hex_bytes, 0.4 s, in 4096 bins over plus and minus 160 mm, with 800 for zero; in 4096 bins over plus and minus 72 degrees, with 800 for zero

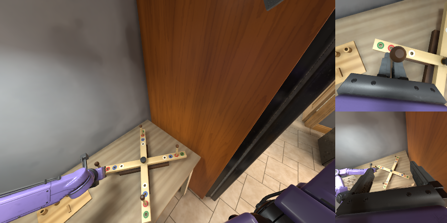R 171 -43 278, -61 61 50, 72 15 68, 94. L -350 621 262, -15 83 53, 96 -1 28, 11. Base. Camera 1565, 0 63 78, 100 0 0

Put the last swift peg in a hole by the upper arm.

8008008008008008000008D780993A7F780C80AFEB800800800
